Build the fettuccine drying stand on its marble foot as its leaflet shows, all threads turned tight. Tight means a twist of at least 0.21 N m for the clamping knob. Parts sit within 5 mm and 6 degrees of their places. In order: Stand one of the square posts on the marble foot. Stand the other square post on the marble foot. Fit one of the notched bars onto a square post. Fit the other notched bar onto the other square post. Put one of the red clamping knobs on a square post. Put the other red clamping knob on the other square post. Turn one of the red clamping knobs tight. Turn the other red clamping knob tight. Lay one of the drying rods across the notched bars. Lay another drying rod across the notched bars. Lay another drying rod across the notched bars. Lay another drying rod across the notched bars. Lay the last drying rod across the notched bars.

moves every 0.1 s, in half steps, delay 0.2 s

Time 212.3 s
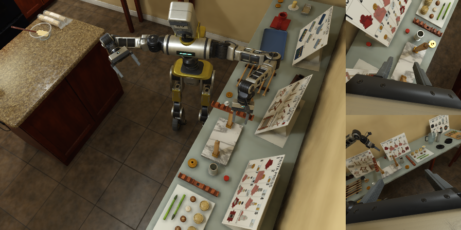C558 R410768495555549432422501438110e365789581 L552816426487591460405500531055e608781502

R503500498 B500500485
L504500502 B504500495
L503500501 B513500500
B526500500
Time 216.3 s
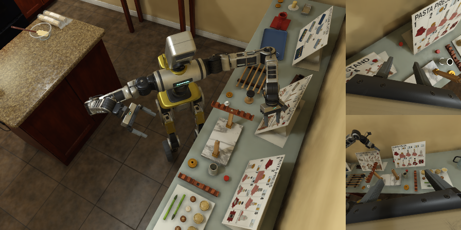C558 R447770402583550474469502405095e360790450 L602816425512591459404500472055e606782517

R543588471503504512500
R548594471504504514500
R547594469505506516500
R547594469505506516500
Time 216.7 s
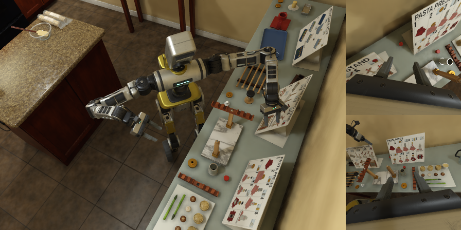C558 R458790395576559474466501406055e362793445 L602817425512591459404500472055e606782517

R547596469505506516500
R547596469506506517500
R546594467507506519500
R546596467507506519500e551528452
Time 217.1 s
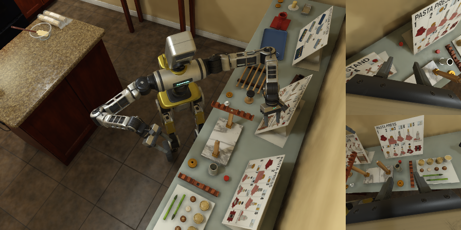C558 R467808389569568473463501407055e370799435 L602816425512591459404500472055e606782517

R545596470506506517500e549524458
R545594470508506516500
R545594470508506516500
R545594470506506517500
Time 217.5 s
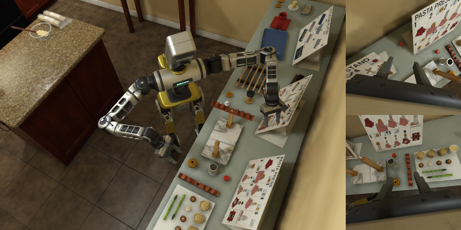C558 R477829382558577475459501409055e381805425 L602817425512591459404500472055e606782517

R545594470506506517500
R547594469507506515500
R546594467507506515500
R543592471506506513500
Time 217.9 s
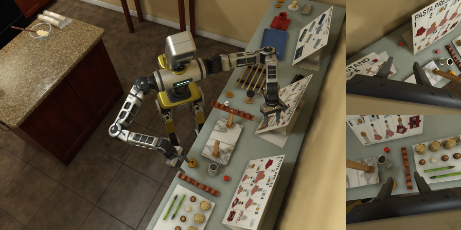C558 R488852375546586478455501411055e396812418 L602816425512591459404500472055e606782517

R542586472505504511500
R536572475504504510500
R528556480
R514530489501502502500
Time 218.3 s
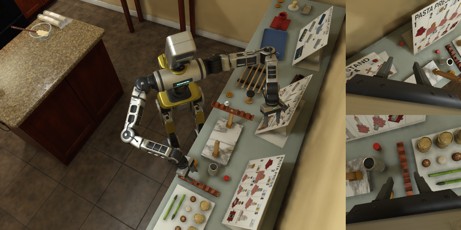C558 R496868370538590479453500412055e411818415 L602817425512591459404500472055e606782517

hold
R499498498
hold
R500504500500500500488
R502522499
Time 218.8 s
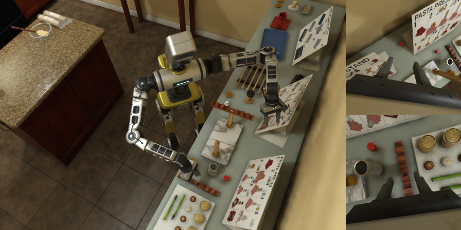C558 R497871368537590480452500412055e414819415 L602816425512591459404500472055e606782517

R503544498
R507562496
R507570496
R507562496
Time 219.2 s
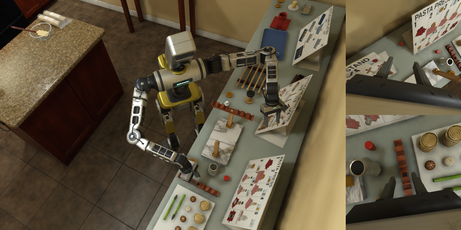C558 R498878368537591480452500412043e416823416 L602817425512591459404500472055e606782517

R505550497
R505536497498498501500
R503528498
R502516499500500500500
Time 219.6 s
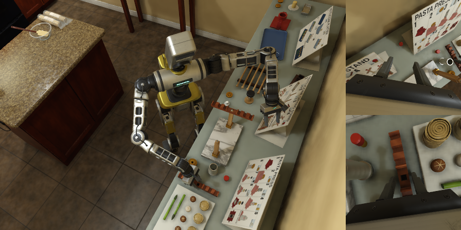C558 R499890367537591480452500412043e420827417 L602817425512591459404500472055e606782517

R500506500
hold
hold
R500500500500500500460
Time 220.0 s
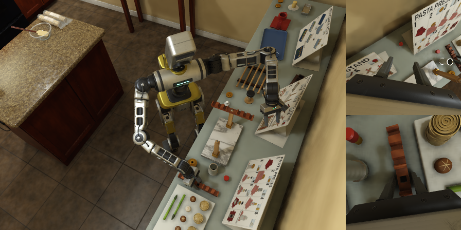C558 R500893367537591480452500412043e421828418 L602817425512591459404500472055e606782517

R500500500500500500460
R500500500500500500471
hold
R500488500
R500468500
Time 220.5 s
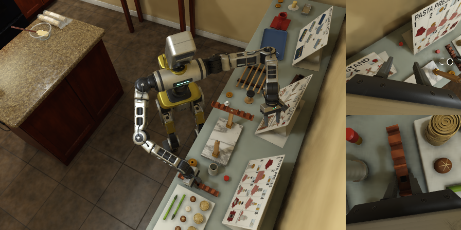C558 R500893367537591480452500412029e421828418 L602817425512591459404500472055e606782517

R503442501
R506420506
R512410519
R522410536
